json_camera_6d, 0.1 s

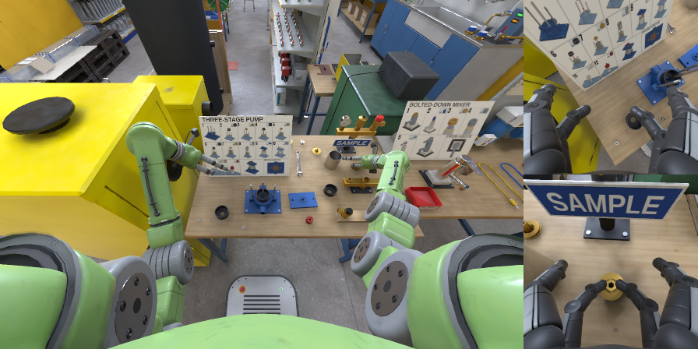R 507 -71 923, -6 -10 99, 100 -7 5, 122, tips 18 -70 146, 18 68 145, -18 14 148, -18 -13 148. L -213 -46 670, 29 16 94, 82 47 -33, 126, tips 18 85 141, 18 -84 142, -18 -39 147, -18 39 147. Base. Head 0 55. Camera 754, 0 -57 -82
{"right": {"position": [0.507, -0.071, 0.923], "rotation": [-0.063, -0.992, -0.107, 0.996, -0.069, 0.050], "gripper": 0.122, "thumb": [0.018, -0.070, 0.146], "index": [0.018, 0.068, 0.145], "middle": [-0.018, 0.014, 0.148], "ring": [-0.018, -0.013, 0.148]}, "left": {"position": [-0.213, -0.046, 0.670], "rotation": [0.495, -0.869, -0.007, 0.820, 0.469, -0.328], "gripper": 0.126, "thumb": [0.018, 0.085, 0.141], "index": [0.018, -0.084, 0.142], "middle": [-0.018, -0.039, 0.147], "ring": [-0.018, 0.039, 0.147]}, "base": [0.000, 0.000, 0.000], "head": [0.001, 0.959]}

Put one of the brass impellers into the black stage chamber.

{"right": {"position": [0.507, -0.072, 0.922], "rotation": [-0.063, -0.992, -0.108, 0.996, -0.069, 0.050], "gripper": 0.126, "thumb": [0.018, -0.072, 0.146], "index": [0.018, 0.070, 0.145], "middle": [-0.018, 0.000, 0.142], "ring": [-0.018, 0.001, 0.142]}, "left": {"position": [-0.213, -0.046, 0.670], "rotation": [0.494, -0.869, -0.007, 0.820, 0.469, -0.328], "gripper": 0.126, "thumb": [0.018, 0.086, 0.141], "index": [0.018, -0.085, 0.142], "middle": [-0.018, -0.039, 0.147], "ring": [-0.018, 0.039, 0.146]}, "base": [0.000, 0.000, 0.000], "head": [0.000, 0.959]}
